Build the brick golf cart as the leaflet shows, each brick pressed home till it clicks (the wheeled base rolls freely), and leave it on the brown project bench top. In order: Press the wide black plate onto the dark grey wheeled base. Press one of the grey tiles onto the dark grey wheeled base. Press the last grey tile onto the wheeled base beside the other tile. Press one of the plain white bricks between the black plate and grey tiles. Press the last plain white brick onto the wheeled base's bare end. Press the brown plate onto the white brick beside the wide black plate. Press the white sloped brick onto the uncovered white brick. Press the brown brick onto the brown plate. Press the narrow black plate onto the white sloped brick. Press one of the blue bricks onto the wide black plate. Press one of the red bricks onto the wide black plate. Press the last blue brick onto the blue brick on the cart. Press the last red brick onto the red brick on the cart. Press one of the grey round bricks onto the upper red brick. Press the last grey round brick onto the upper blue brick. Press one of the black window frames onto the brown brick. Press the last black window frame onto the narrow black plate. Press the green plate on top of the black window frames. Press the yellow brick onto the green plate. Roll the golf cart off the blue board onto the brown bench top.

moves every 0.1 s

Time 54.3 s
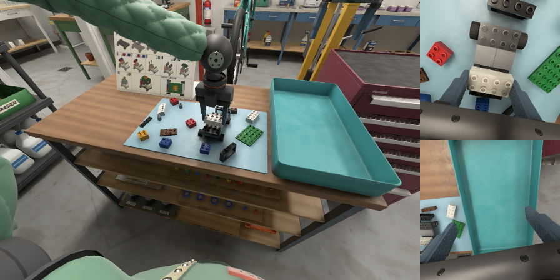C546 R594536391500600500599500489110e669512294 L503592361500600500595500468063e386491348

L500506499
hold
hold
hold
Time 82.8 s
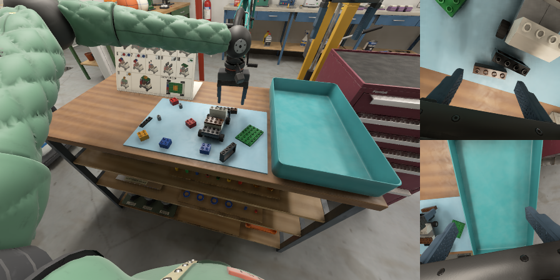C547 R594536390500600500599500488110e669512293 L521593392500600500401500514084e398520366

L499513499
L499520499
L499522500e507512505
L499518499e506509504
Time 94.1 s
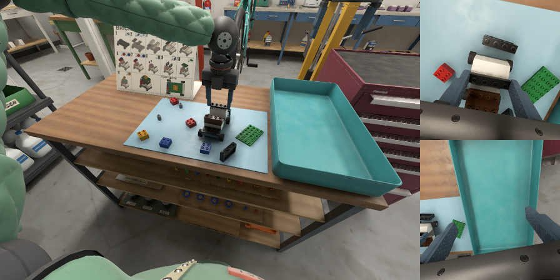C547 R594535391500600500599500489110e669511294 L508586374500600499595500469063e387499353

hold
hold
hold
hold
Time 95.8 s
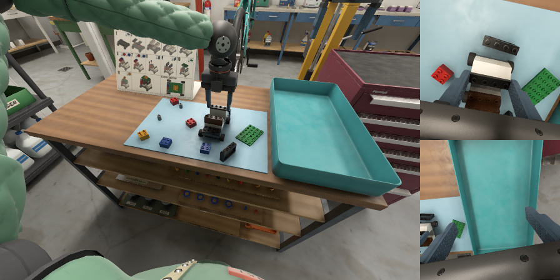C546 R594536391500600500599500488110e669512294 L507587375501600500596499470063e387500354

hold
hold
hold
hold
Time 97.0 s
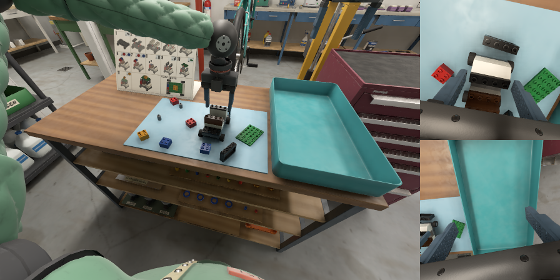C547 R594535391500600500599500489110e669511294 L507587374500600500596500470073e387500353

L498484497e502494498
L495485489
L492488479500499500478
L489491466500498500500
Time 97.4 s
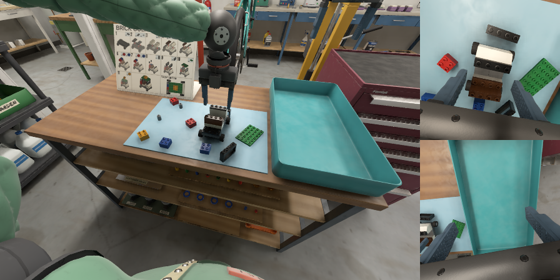C546 R594536390500600500599500488110e669511294 L505581368500600500596500471073e384496350

L486493457500498500500e488494491
L485495454500498500500e488493490
L485502453500498500500e489497492
L485517455e492505498
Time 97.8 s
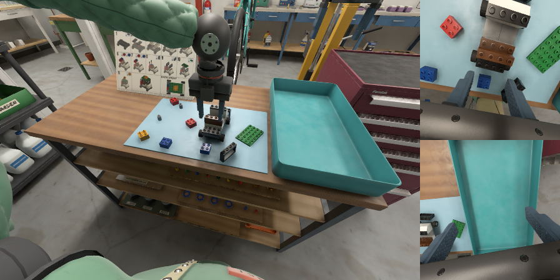C546 R594536391500600500599500488110e669512294 L499582349500600501597500474051e378493345

L487530460499499500500e497511504
L490536472499499500500e503514509
L493533483e505516511
L497518491500499500500
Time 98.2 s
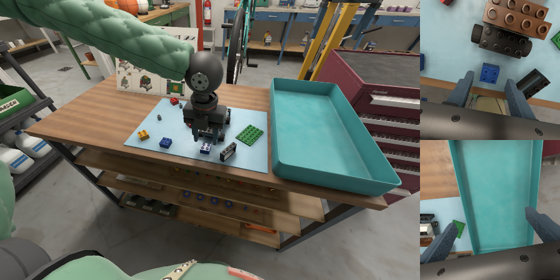C546 R594536391500600500599500488110e669512294 L496595339500600500597500475051e378497347

hold
hold
hold
L499509500500501500500
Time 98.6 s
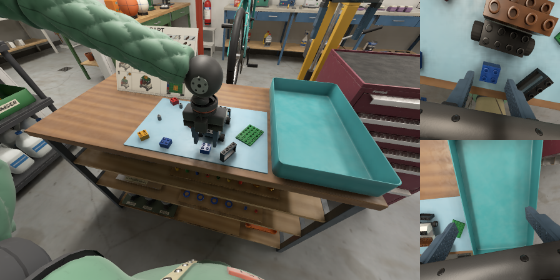C546 R594535391500600500599500489110e669512294 L496597338500600500597500476051e378497348

L499519501
L499517500
L499510499
hold
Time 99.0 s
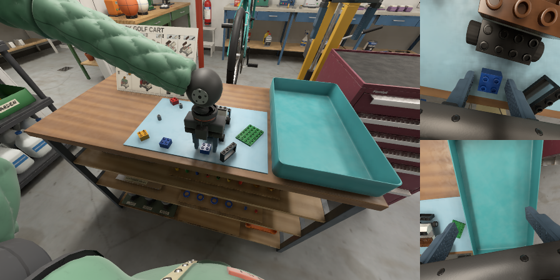C546 R594536391500600500599500489110e669512294 L496603338500600500597500475051e380501350

L499500499
hold
L499499499500500500460
L499499499500500500460
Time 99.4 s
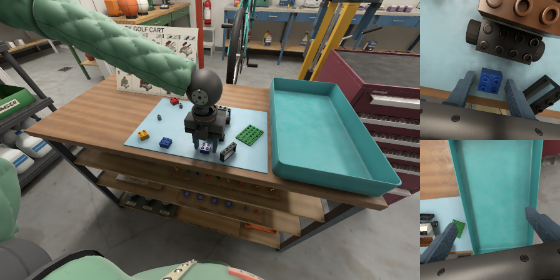C546 R594535391500600500599500488110e669512294 L496604338500600500597500475050e380501351

L499499500500500500460
L499498499500500500461
L499498499
hold
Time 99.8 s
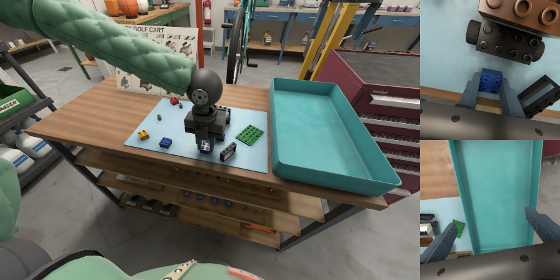C546 R594536391500600500599500489110e669512294 L496603338499600500597500475031e380501351

L499493499
L499481499
L499469499e494489491
L499463499e493485488
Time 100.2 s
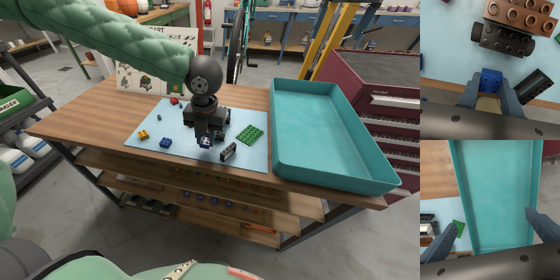C546 R594536391500600500599500489110e669512294 L496595338500600500597500475031e378498348

L500459508500501500500e493488489
L501460525500502500500e493493492
L502472535500502500500e497499498
L502490534500502500500e501507505
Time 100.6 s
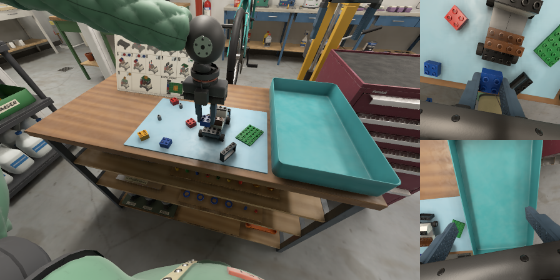C546 R594536391500600500599500488110e669512294 L497581349500600500596500473031e375493344

L501507524500502500500e504512510
L500518511e505513511
L499523501e505514511
L499522498e505513510
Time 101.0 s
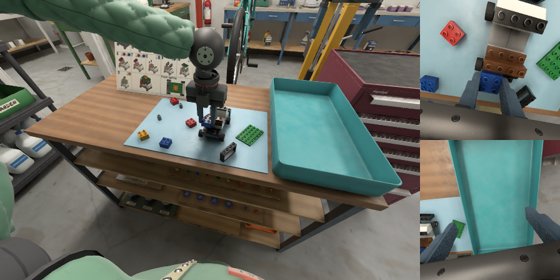C546 R594536391500600500599500489110e669512294 L497589354500600500596500471031e376497346

L499516498
L499507499
hold
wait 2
L499499500
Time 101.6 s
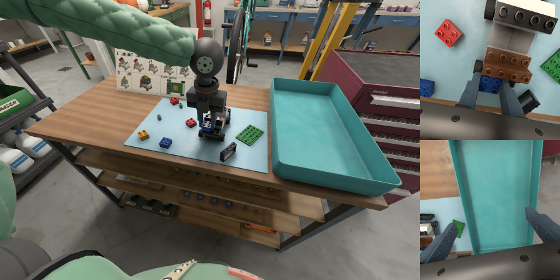C546 R594535391500600500599500489110e669512294 L497592354500600500596500471031e377499348

L500499501500501500500
L500500501
hold
L499503499
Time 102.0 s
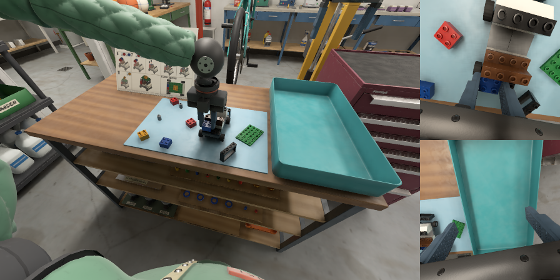C546 R594536391500600500599500489110e669512294 L497592354500600500596500470031e377499348

L499505499
L499507499
L499508498
L499504498
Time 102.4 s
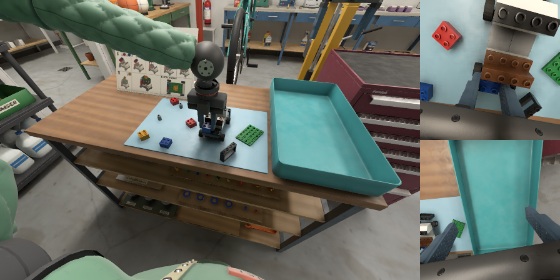C546 R594535391500600500599500489110e669512294 L497594355499600500596500471031e378500349

L499500499
L499499499
L499499499
hold
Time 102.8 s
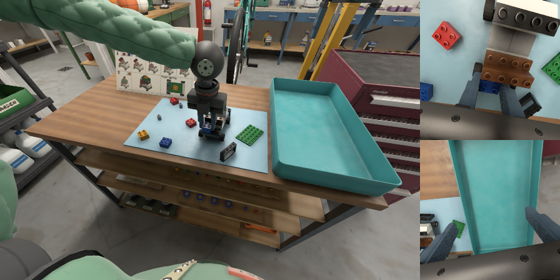C546 R594536391500600500599500489110e669512294 L497594354499600500596500471031e377500349

hold
hold
hold
hold
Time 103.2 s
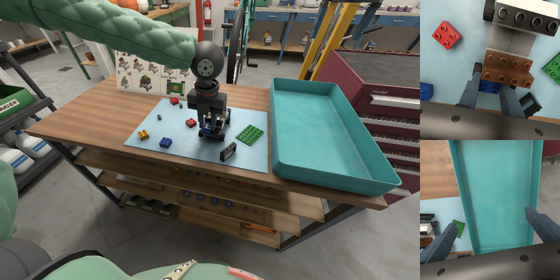C546 R594535391500600500599500489110e669512294 L497594354499600500596500471031e377500349

L499499499500500499510
hold
hold
L499499499500500500500
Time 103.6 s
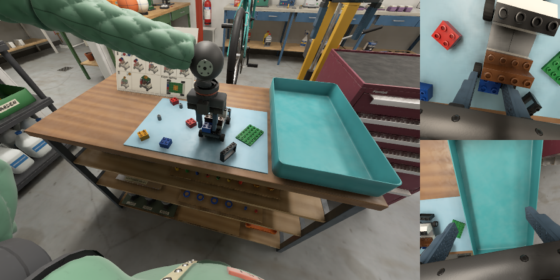C546 R594535391500600500599500488110e669512294 L497594354500600500596500470041e377501349

L499496499
L499488499
L499480499e500493496
L499475499e500490495
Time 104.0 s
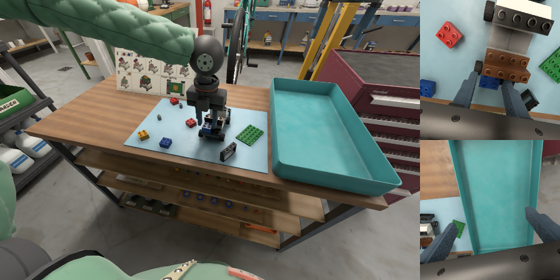C546 R594535391500600500599500488110e669511294 L497590354500600500596500470041e376498347

L498474501500502500500
L493481506500506500500
L486489513500512500505
L478493521500521500500
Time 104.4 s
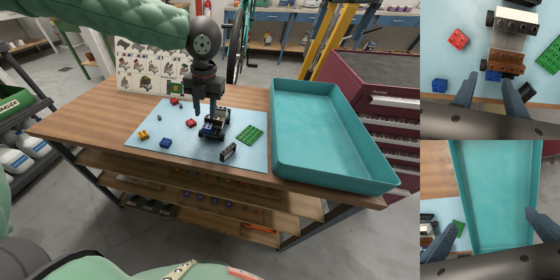C546 R594536391500600500599500488110e669512294 L495583356500600500594500465041e372498345

L472496526500527500500e477520495
L471499527500527500500e478521495
L475505525500524500500e484521498
L482519517501518500500e490522503
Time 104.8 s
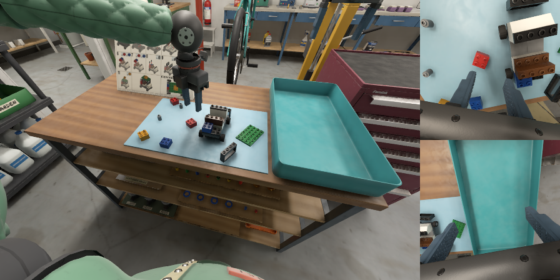C546 R594536391500600500599500489110e669512294 L484582369500600499571499430046e362505341

L489529510501511500500e496521507
L495526504e501516508
L498518501500501500500e504511507
L500513499
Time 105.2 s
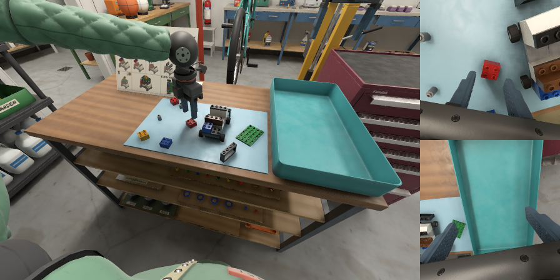C546 R594536391500600500599500488110e669512293 L481593372500600500564500423046e361511343

L500510498
L499506498
hold
hold
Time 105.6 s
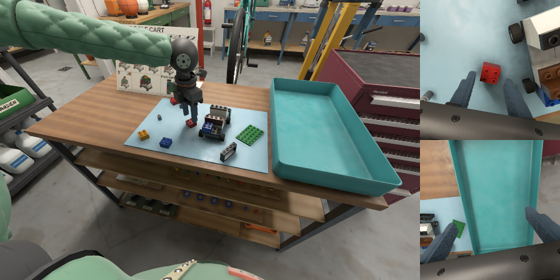C546 R594535391500600500599500489110e669512294 L481596371500600500564500423046e361513343

L500503499
L500508499
L500508499
L499505500500500500460
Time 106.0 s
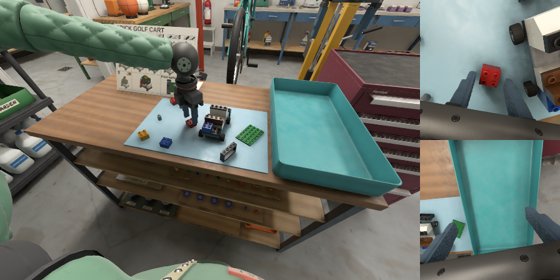C546 R594535391500600500599500488110e669512294 L481599371500600500564500423046e361514344

L499502499500500500460
L499499499500500500460
L499498499501500500469
hold
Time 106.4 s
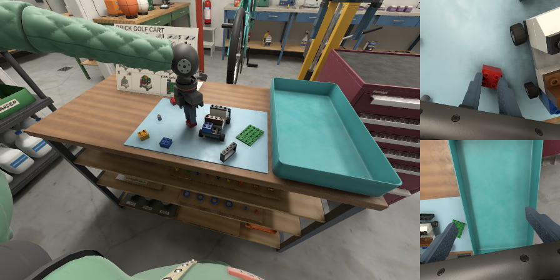C546 R594535391500600500599500489110e669512294 L481600371500600500564500423025e361514344

L499499499500500500500
L500497499
L500486499
L499474499e501490497
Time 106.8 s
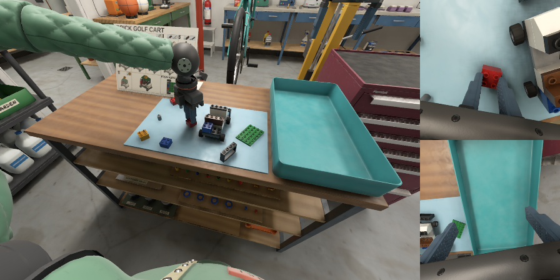C547 R594535391500600500599500488110e669512293 L481598371500600500564500423025e361514344

L499463499e500485494
L501458498500499500500e502485495
L507458493500495500500e507482497
L516462486500489500500e515478501
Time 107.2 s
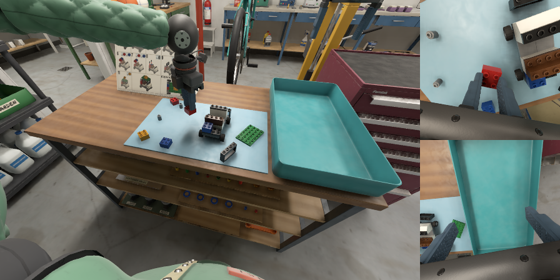C546 R594535391500600500599500488110e669512294 L482582371500600500566500425025e361506341

L529473475500481500500e526476507
L537487468500474500500e536476512
L540496466500473500500e541477514
L538500467499474500500e540480514
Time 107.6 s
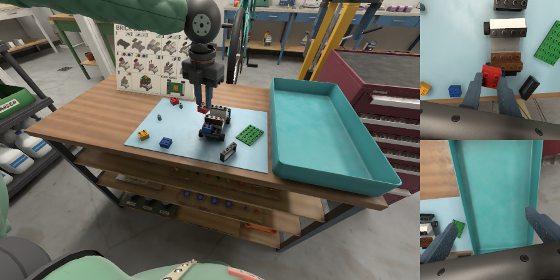C546 R594536391500600500599500488110e669512294 L497575359499600501588501452025e374494343

L528504475499481499500e531489512
L517508484500488499500
L506516492500494499500
L501524497
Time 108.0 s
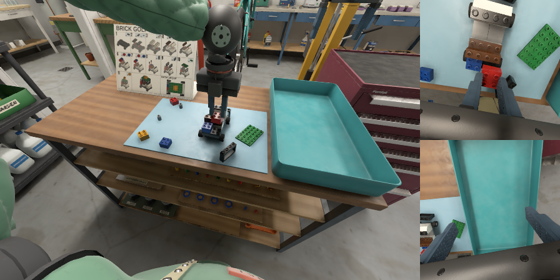C546 R594536391500600500599500489110e668511294 L505579351500600500596500471025e384490347

L499526499
L499522499e506511510
L499513499
hold
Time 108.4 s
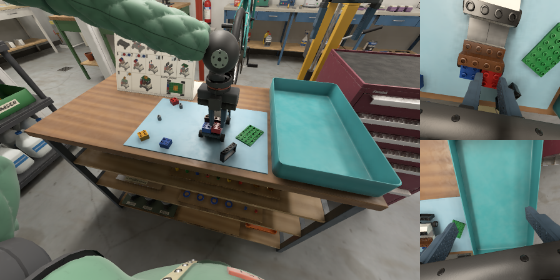C547 R594536391500600500599500489110e669512294 L505589351500600500596500471025e386494350

hold
hold
L498499501
L497500503
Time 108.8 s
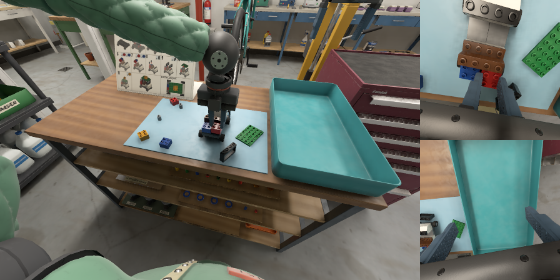C546 R594536391500600500599500489110e669512294 L505589351500600500596500471025e385494350

hold
L498500500
L499502499
L499503499
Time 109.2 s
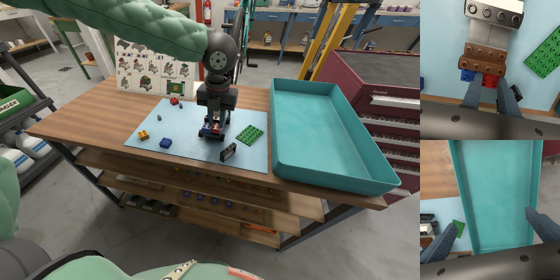C546 R594536391500600500599500489110e669512294 L505589352500600500596500471025e385495350

hold
hold
hold
hold
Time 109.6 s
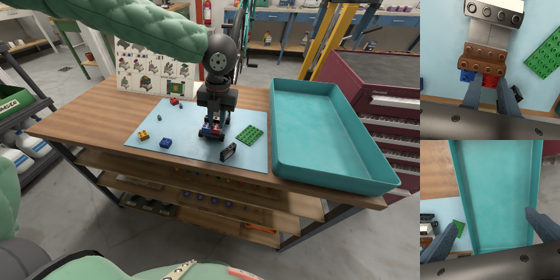C546 R594536391500600500599500488110e669512294 L505590352500600500596500471025e385495350

L499499499
L499498499500500500510
L499498499500500500507
hold
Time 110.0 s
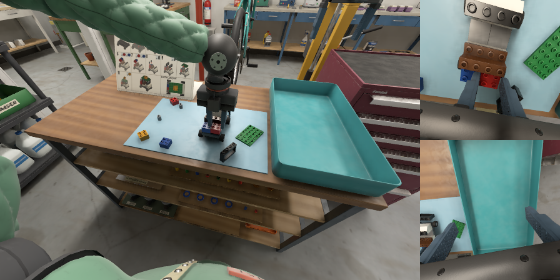C546 R594536391500600500599500489110e669512294 L505590352500600500596500471032e385495350

hold
L499498499
L499495499
L499493500
L499494500
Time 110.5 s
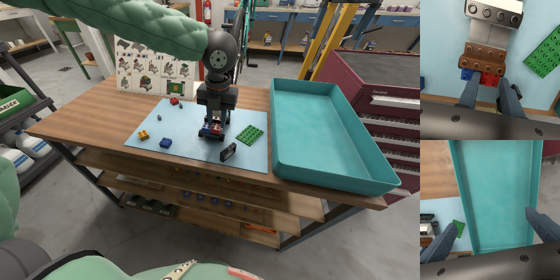C546 R594536391500600500599500489110e669512294 L505588352500600500596500471032e385494350

L499496499
hold
hold
L499499499500501500481
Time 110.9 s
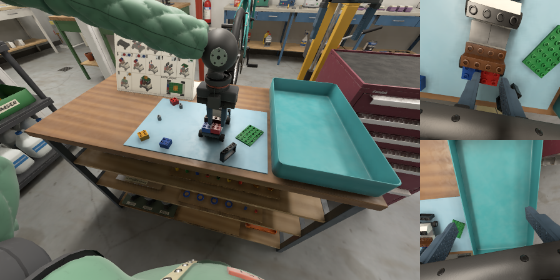C546 R594536391500600500599500488110e669512294 L505588352500600500596500471032e385494349

hold
hold
hold
L499500499
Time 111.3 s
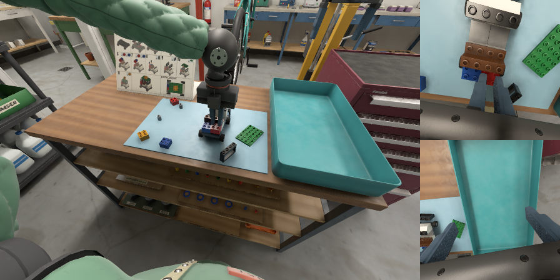C546 R594536391500600500599500488110e669512294 L505588352500600500595500470013e385494350

L499504499
L499508499
L499509499
L499508499
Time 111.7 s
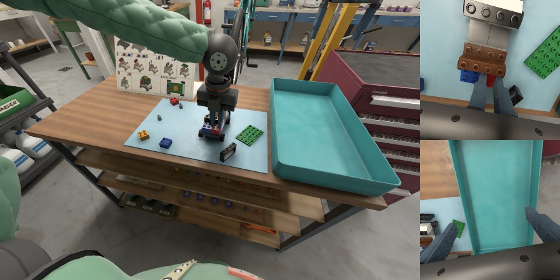C546 R594536391500600500599500489110e669512294 L505590352500600500595500470013e385496351

L499503499
L499500499
L499499499
L499499499
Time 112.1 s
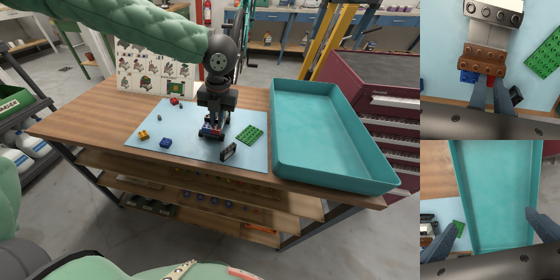C546 R594536391500600500599500488110e669512294 L505590352500600500595500470013e385496351

hold
hold
hold
hold
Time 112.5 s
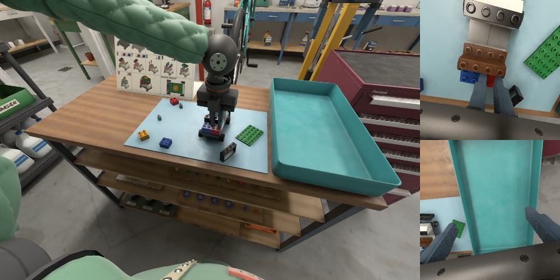C546 R594536391500600500599500489110e669512294 L505590352500600500595500470013e385496351

hold
L499493499e502498499
L497488499
L489488497
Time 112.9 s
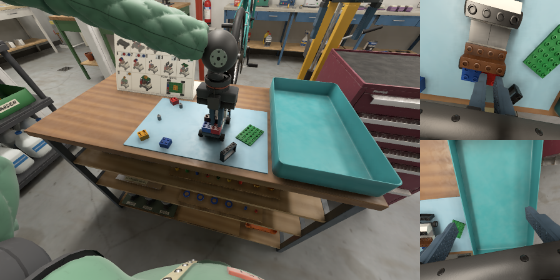C546 R594535391500600500599500489110e669511294 L504587352500600500595500470013e384494349

L478491495500500500539
L461494493e463508483
L449497491e451512476
L443502490e445518472
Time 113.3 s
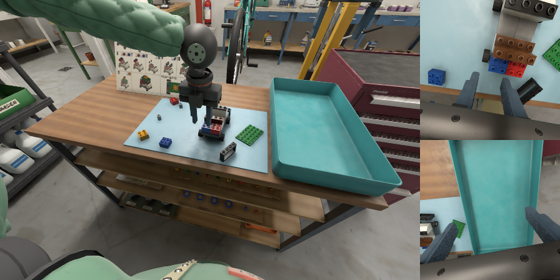C546 R594535391500600500599500489110e669511294 L490585350500600500595500470047e369496341

L443509490500499500500e446523471
L446514491e451526471
L451516491e456527472
L463519493e468525480
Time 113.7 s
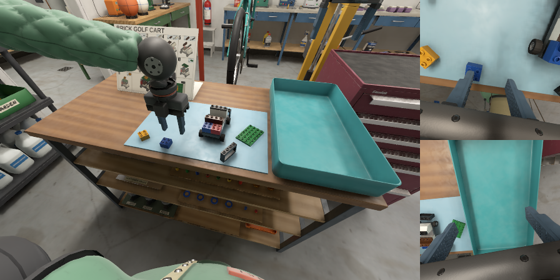C546 R594536391500600500599500488110e669512294 L467591346501600500596499471052e346506327

L476519495
L489512498
hold
hold
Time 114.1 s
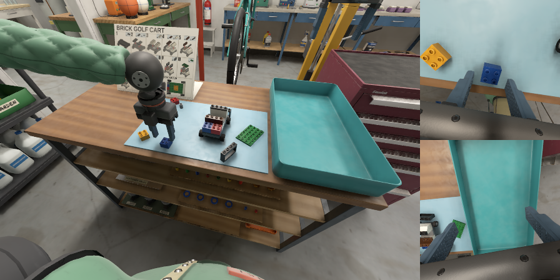C546 R594536391500600500599500488110e669512294 L461597345500600500596500471052e341512323

hold
hold
hold
hold
L501499499
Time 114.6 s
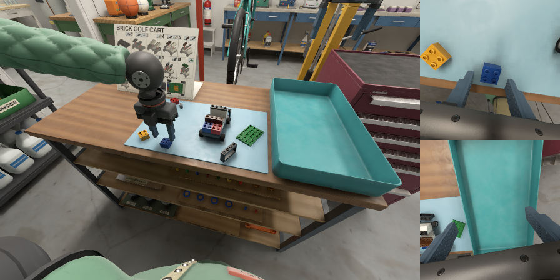C546 R594536391500600500599500489110e669512294 L461597345500600500596500471052e341511323

hold
hold
hold
L499509499500501500500
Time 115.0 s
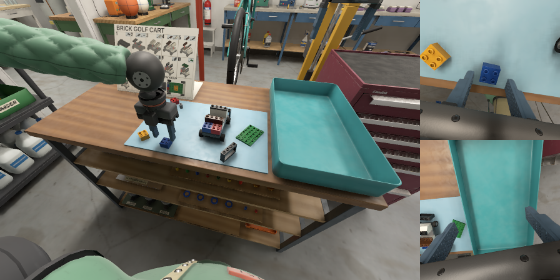C546 R594536391500600500599500489110e669512294 L461597345500600500596500471052e341511324

L499518499
L500518499
L500510499500500500460
L499504499500500500460
